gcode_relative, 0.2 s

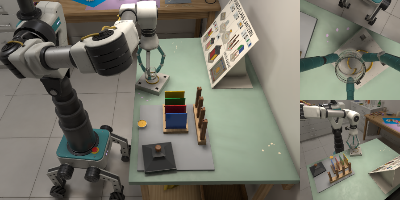R 439 41 951, 0 0 -100, 0 100 0, 50, tips 0 -31 200, 27 16 199, -27 16 199. Base. Camera 580 -836 1705, -12 68 -72, 99 12 -4

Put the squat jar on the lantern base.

G91 G1 X1.2 Y18.6 Z-15.1 A0.0 B0.0 C0.0 S35.2
